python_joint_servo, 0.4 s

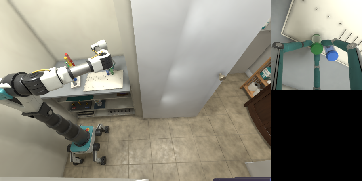R joints 76 61 -93 91 82 -75 -58, 574 -434 93, 0 0 -100, 1 100 0, 26, tips 0 -19 199, 16 10 199, -17 10 199. Torso joints 487. Base. Camera -407 -776 998, 59 7 -81, -2 -100 -9
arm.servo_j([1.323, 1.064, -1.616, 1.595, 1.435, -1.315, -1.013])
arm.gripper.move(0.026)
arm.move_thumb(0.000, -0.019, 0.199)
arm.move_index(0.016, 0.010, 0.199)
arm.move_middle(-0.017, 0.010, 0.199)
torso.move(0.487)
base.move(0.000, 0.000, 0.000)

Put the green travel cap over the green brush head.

arm.servo_j([1.398, 1.091, -1.606, 1.656, 1.462, -1.388, -0.999])
arm.gripper.move(0.011)
arm.move_thumb(0.000, -0.008, 0.195)
arm.move_index(0.001, 0.001, 0.193)
arm.move_middle(-0.003, 0.001, 0.193)
